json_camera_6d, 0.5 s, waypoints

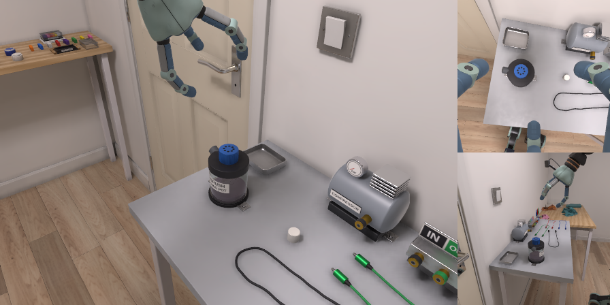R -33 -149 565, 46 48 75, 35 67 -65, 102, tips 0 -63 147, 50 29 147, -49 29 147. Base. Camera 540, 0 -82 -57
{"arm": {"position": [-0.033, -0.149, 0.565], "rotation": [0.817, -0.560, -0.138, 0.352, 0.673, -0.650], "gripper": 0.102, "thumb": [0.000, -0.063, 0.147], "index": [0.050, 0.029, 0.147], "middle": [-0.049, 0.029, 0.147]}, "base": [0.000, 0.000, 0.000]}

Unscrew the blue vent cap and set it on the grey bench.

{"arm": {"position": [-0.004, -0.109, 0.641], "rotation": [0.972, 0.002, -0.235, -0.180, 0.649, -0.740], "gripper": 0.079, "thumb": [0.000, -0.048, 0.147], "index": [0.041, 0.023, 0.147], "middle": [-0.041, 0.023, 0.147]}, "base": [0.000, 0.000, 0.000]}
